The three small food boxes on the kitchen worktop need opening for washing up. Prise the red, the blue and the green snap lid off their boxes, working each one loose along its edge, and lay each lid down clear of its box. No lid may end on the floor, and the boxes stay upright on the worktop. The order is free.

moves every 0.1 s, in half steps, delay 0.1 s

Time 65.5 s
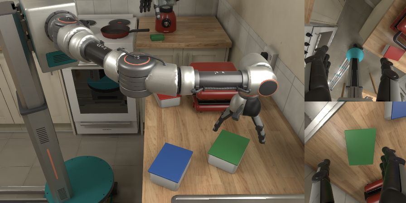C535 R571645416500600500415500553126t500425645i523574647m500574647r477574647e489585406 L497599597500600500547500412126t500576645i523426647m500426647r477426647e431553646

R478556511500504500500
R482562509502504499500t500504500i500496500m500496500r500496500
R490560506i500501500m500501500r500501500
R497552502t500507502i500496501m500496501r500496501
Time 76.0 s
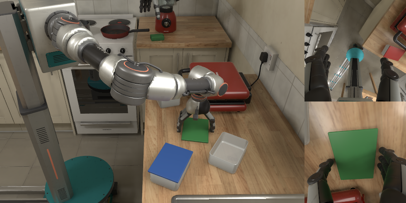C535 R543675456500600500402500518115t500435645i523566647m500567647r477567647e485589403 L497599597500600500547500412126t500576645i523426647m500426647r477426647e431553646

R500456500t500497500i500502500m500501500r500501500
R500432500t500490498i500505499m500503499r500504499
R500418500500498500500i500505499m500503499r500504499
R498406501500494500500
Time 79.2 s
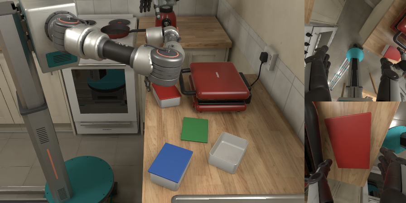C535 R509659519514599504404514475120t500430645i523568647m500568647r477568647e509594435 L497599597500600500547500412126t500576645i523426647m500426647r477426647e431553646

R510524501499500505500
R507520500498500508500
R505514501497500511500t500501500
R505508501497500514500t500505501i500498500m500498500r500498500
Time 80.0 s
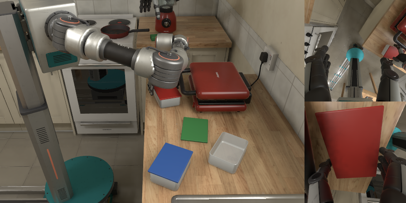C535 R512667520501600500403501474115t500433646i523566647m500566647r477566647e509598438 L497599597500600500547500412126t500576645i523426647m500426647r477426647e431553646

Rt500500499i500498499m500499499r500498499
Rt500506500i500492500m500493500r500493500
Rt500511500i500489500m500489500r500488501
Ri500488500m500488500r500488500
Rt500507500i500496500m500496500r500495500
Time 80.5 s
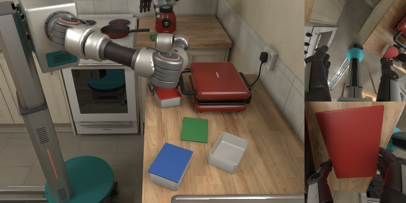C535 R512667520501600500403501474103t500439645i523559647m500560647r477560647e509598438 L497599597500600500547500412126t500576645i523426647m500426647r477426647e431553646

Rt500499501r500499500
Rt500514502i500493501m500493501r500493501
Rt500528501i500485501m500485501r500485501
Rt500533500i500483501m500483501r500483501
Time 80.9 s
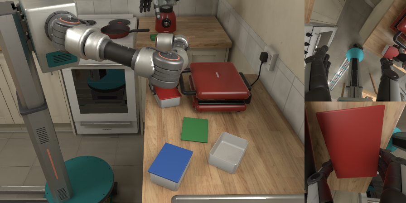C535 R512667520501600500403501475099t500440646i523556647m500557647r477557647e509598438 L497599597500600500547500412126t500576645i523426647m500426647r477426647e431553646

Rt500532499i500480500m500480500r500480500
Rt500533497i500479500r500480500
Ri500480500
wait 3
Rt500525500i500485500m500486500r500486500
Rt500508501i500495501m500495501r500495501
Rt500499500i500501500m500501500r500501500
Rt500499500i500501500m500501500r500501500
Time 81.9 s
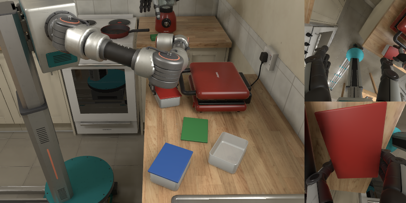C535 R512667520500600500403500475095t500442645i523555647m500555646r477555646e509598438 L497599597500600500547500412126t500576645i523426647m500426647r477426647e431553646

Rt500499500i500502500m500502500r500502500
Rt500499500i500502500m500502500r500502500
Rt500499500i500502500m500502500
Rr500501500
R500498500t500499500
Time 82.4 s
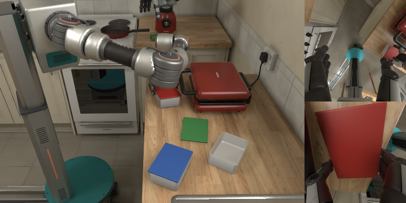C535 R512667520501600500403501475101t500439645i523558647m500558647r477558646e509598438 L497599597500600500547500412126t500576645i523426647m500426647r477426647e431553646

R500494500
R502492499t500497500i500502500m500502500r500502500
R502494499t500495500i500504500m500504500r500505500
Rt500494500m500504500
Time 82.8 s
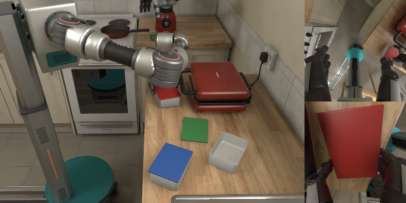C535 R512666520501600500403501474103t500438645i523559647m500559647r477559646e509598438 L497599597500600500547500412126t500576645i523426647m500426647r477426647e431553646

hold
Rr500501500
Ri500501500
R503498501
R503492501
R503486501
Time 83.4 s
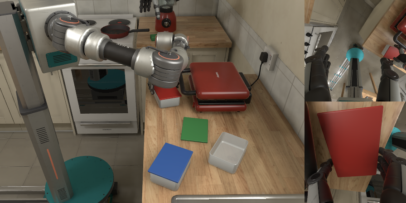C535 R512665520501600500403501474110t500435646i523563647m500562647r477563646e509597438 L497599597500600500547500412126t500576645i523426647m500426647r477426647e431553646

R502488499
Rt500497498
R503498501
Rt500500499i500497500m500497500r500496500
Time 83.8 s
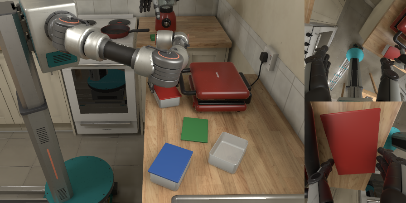C535 R512664520501600500403501474108t500436646i523563647m500562647r477563646e509597437 L497599597500600500547500412126t500576645i523426647m500426647r477426647e431553646

Rt500501500i500498500m500498500r500497500
Rt500513501i500493501m500493501r500492501
Rt500524501i500488502m500487502r500487502
Rt500531500i500484502m500483502r500482502
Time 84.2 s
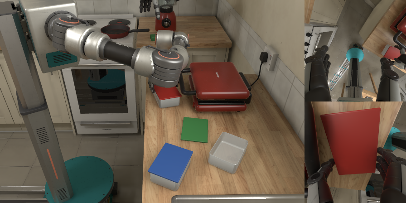C535 R512663520501600500403501474103t500440646i523560647m500560647r477561646e509597437 L497599597500600500547500412126t500576645i523426647m500426647r477426647e431553646

R500496500t500532499i500483502m500482502r500481502
R500490500t500534498i500482501m500481501r500481501
R497488499r500481501e502486499
R495488499e502486499
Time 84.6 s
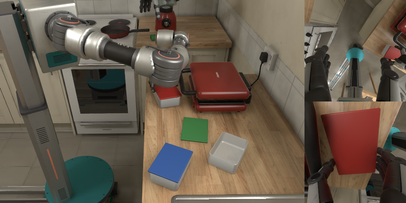C535 R512662520501600500403501475100t500441646i523558647m500559647r477559647e509596437 L497599597500600500547500412126t500576645i523426647m500426647r477426647e431553646

R487492498e500494496
R478494495t500531499i500484501m500483501r500482501e497502495
R478488490t500529499i500486501m500484501r500483501e496498489
R479480489t500527500m500485501r500484502
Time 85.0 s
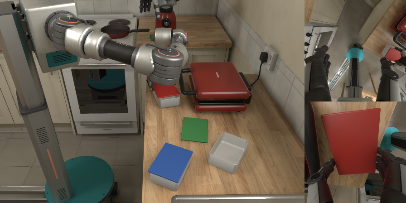C535 R510660519501600500403501475100t500441646i523558647m500559647r477559647e509595436 L497599597500600500547500412126t500576645i523426647m500426647r477426647e431553646

R485476490t500526500i500487501m500486501r500485501
R490478492t500525500
R495486496i500488501r500486501
hold
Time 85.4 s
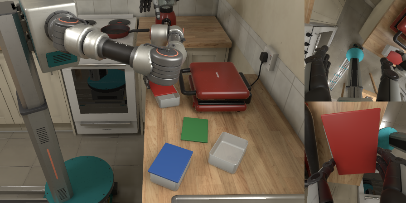C535 R506656517501600500403501475100t500441646i523558647m500559647r477559647e508593434 L497599597500600500547500412126t500576645i523426647m500426647r477426647e431553646

Rm500487501
hold
R501500497
R501496486500502500500m500486501
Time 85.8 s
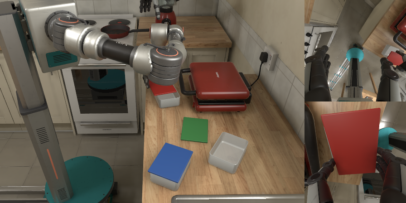C535 R506655517501600500403501475100t500441645i523559647m500559647r477559647e508593434 L497599597500600500547500412126t500576645i523426647m500426647r477426647e431553646

R503490470500504500500
R503488454500506500500
R502488441500508500500
R503488428500510500500
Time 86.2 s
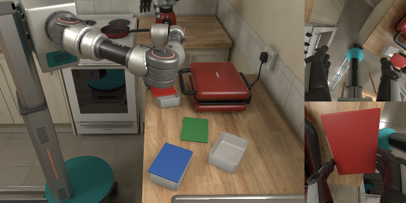C535 R506653509501600500402501478100t500441645i523559647m500559647r477559647e505591428 L497599597500600500547500412126t500576645i523426647m500426647r477426647e431553646

R503490416499512503500
R505494411498514501500
R504496409500514500500
R502500407500516500500
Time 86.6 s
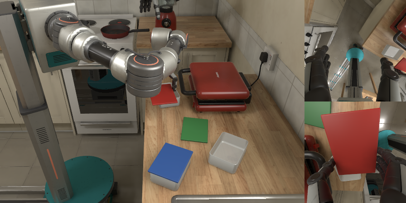C535 R507651490500600500401501488100t500441645i523559647m500559647r477559647e493588411 L497599597500600500547500412126t500576645i523426647m500426647r477426647e431553646

R504504406498516501500
R505518415498512501500
R503536428500510500500
R503552451
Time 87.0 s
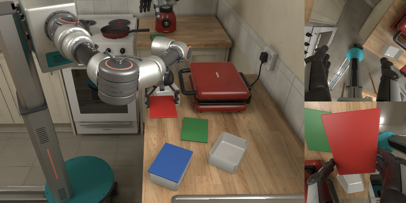C535 R508654471500600500400500498100t500441645i523559647m500559647r477559647e477584396 L497599597500600500547500412126t500576645i523426647m500426647r477426647e431553646

R502562476
R502562492
R502554499
R500542500
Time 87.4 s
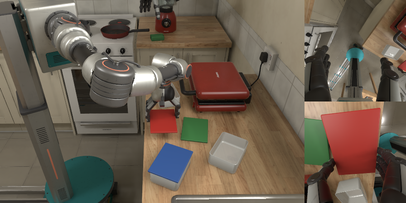C535 R509666465500600500400500500100t500441645i523559647m500559647r477559647e473584394 L497599597500600500547500412126t500576645i523426647m500426647r477426647e431553646

R498534501
R500526500
R500518500
hold
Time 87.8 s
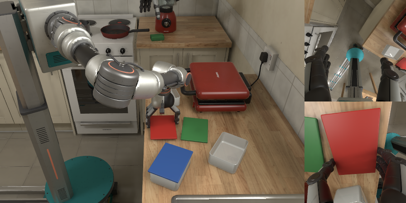C535 R509674465500600500400500500100t500441645i523559647m500559647r477559647e475586395 L497599597500600500547500412126t500576645i523426647m500426647r477426647e431553646

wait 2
Rt500512501i500494501m500493501r500493501
Rt500501500i500500501m500500501r500500501
Rt500499500i500501500m500501500r500501500
Rt500499500i500502500m500502500r500501500
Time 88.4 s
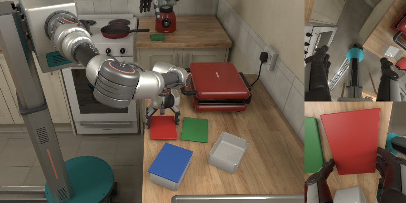C535 R509675465500600500400500500103t500440645i523560647m500560647r477561647e476586396 L497599597500600500547500412126t500576645i523426647m500426647r477426647e431553646

Rt500499500i500502500m500502500r500502500
Rt500498500i500503500m500503500r500503500
Rt500494500i500507500m500506500r500504500
Ri500508500r500502500
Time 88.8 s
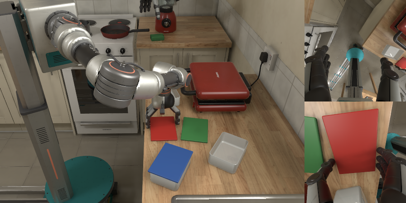C535 R509675465500600500400500500108t500437645i523561647m500563647r477563647e476586396 L497599597500600500547500412126t500576645i523426647m500426647r477426647e431553646

Rt500497500i500507499m500501500
R500502500t500499500
Ri500501500
Ri500498500m500498500
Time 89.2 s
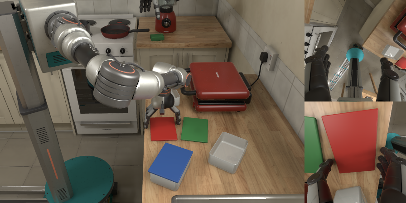C535 R509675465500600500400500500116t500433645i523569646m500566647r477565647e476586396 L497599597500600500547500412126t500576645i523426647m500426647r477426647e431553646

Ri500496500
Ri500498500
Rt500502500r500499500
R500490500
R500470500t500500501m500501500r500501500
R500446500t500497500i500501500m500502500r500503500
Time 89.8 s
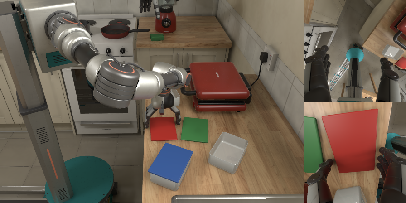C535 R509674465500600500400500500113t500434645i523567647m500565647r477564647e475586395 L497599597500600500547500412126t500576645i523426647m500426647r477426647e431553646

R500428500t500496500m500503500r500504500
R500418488500504500500r500502500
R502416468500510500500
R504436441498514501500e445486470
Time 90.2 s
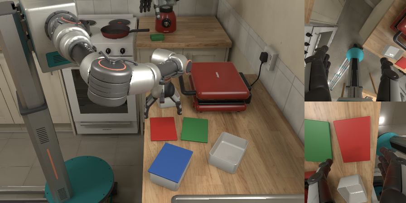C535 R509659464501600501400501501120t500431645i523568646m500568647r477568647e471582393 L497599597500600500547500412126t500576645i523426647m500426647r477426647e431553646

R508470416498518501500e431490467
R510494401500520500500e423484469
R509502394500522500500e426486474
R507504395500522500500e433488482
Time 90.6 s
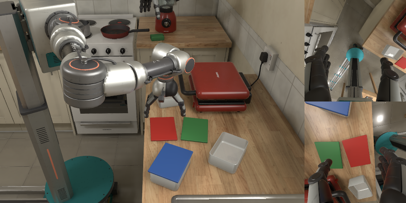C535 R510650447501600500401501514121t500430645i523568646m500568647r477568647e456578386 L497599597500600500547500412126t500576645i523426647m500426647r477426647e431553646

R509506399500522500500e442486486
R509506399498520501500e452490490
R509504399497520499500e458490493
R506504405499518498500e465492496
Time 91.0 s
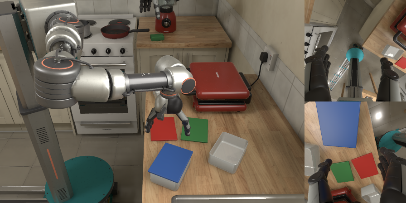C535 R512651424500600501405500530121t500430645i523568646m500568647r477568647e443576382 L497599597500600500547500412126t500576645i523426647m500426647r477426647e431553646

R506504417500514500500e472494496
R504504430498510501500e482500497
R505502446497508499500
R504502465499506498500
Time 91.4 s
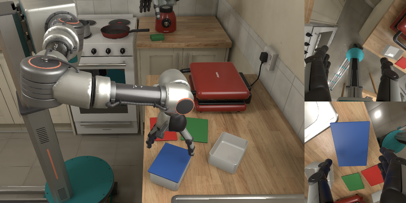C535 R513652407500600501408499540121t500430645i523568646m500568647r477568647e437575381 L497599597500600500547500412126t500576645i523426647m500426647r477426647e431553646

R502502485
R501500497
hold
hold
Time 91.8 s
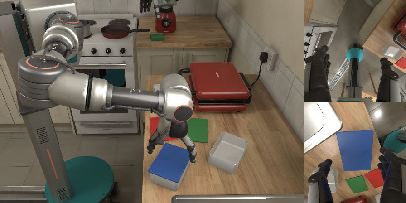C535 R514653400500600500410500543121t500430645i523568646m500568647r477568647e436575381 L497599597500600500547500412126t500576645i523426647m500426647r477426647e431553646

R498522504500502500500t500503500i500498500m500499500r500499500
R497544507500504500500t500507502i500496501m500497501r500497501
R500550504t500503500i500499500m500499500r500499500
R501548502t500499500m500499500
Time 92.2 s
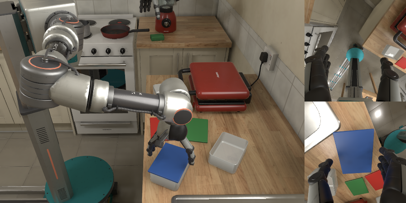C535 R514657401500600500410500544117t500432645i523566647m500567647r477567647e437575381 L497599597500600500547500412126t500576645i523426647m500426647r477426647e431553646

R500540500t500498499
R500530500e507510500
R498516501
hold
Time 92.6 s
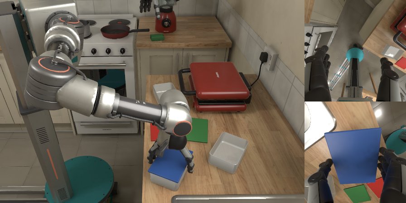C535 R514666401500600500410500544116t500432645i523566647m500566647r477567647e440577382 L497599597500600500547500412126t500576645i523426647m500426647r477426647e431553646

hold
Rt500503500i500497500m500498500r500497500
Rt500509500i500492500m500492500r500492500
Rt500512500i500488500m500489500r500488500
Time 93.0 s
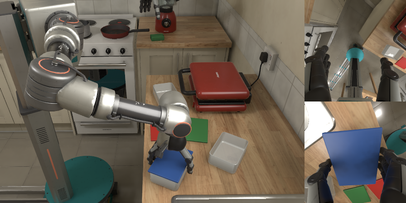C535 R514667402500600500410500544113t500434645i523564647m500565647r477565647e440577382 L497599597500600500547500412126t500576645i523426647m500426647r477426647e431553646

Ri500488500m500489500r500489500
Rt500507500i500495500m500496500r500495500
Rt500500501m500499500r500498500
Rt500514503i500492501m500493501r500492501
Rt500529501i500485501m500486501r500485501
